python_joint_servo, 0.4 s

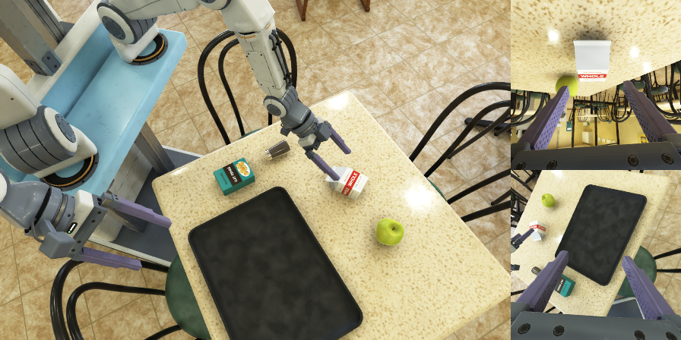R joints 45 -14 146 53 38 125, 561 -300 1058, 59 10 -80, -37 -85 -38, 80. L joints -11 54 108 -2 -30 4, 862 68 830, 73 -16 -66, 17 98 -5, 80. Torso joints 692. Camera 799 -353 1569, -18 41 -89, 95 30 -6
right.servo_j([0.791, -0.249, 2.542, 0.919, 0.665, 2.175])
right.gripper.move(0.080)
left.servo_j([-0.192, 0.940, 1.884, -0.030, -0.531, 0.075])
left.gripper.move(0.080)
torso.move(0.692)

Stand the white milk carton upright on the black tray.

left.servo_j([-0.181, 1.016, 1.843, -0.097, -0.629, 0.035])
